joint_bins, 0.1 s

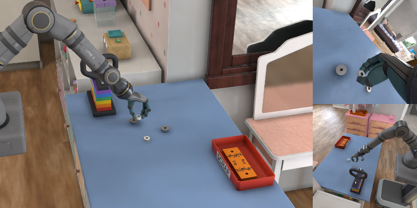R joints -15 45 -9 99 -7 -1 18, 581 66 61, 0 0 -100, 100 0 0, 16, tips 13 24 104, 20 52 106, 6 53 106. Torso joints 554. Base. Camera 209 -1489 1081, 23 82 -52, 96 -26 2

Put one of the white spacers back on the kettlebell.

108 118 115 136 132 132 134 3 128 128 128 128 128 128 128 128 128 128 128 128 128
